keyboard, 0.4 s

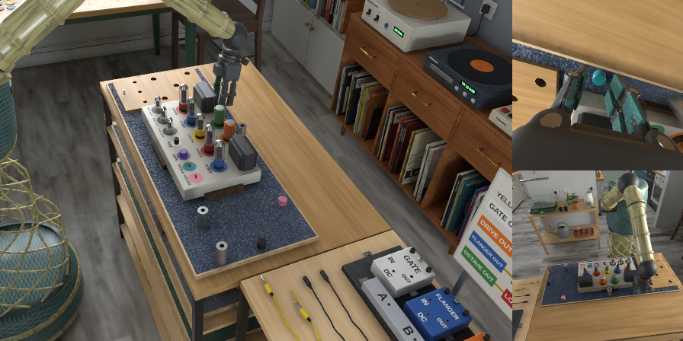R -26 1033 1518, -11 99 -6, 44 0 -90, 40. Base. Camera 1096, 6 67 74, 100 -8 0

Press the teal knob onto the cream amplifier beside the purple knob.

> d1 f18 s2
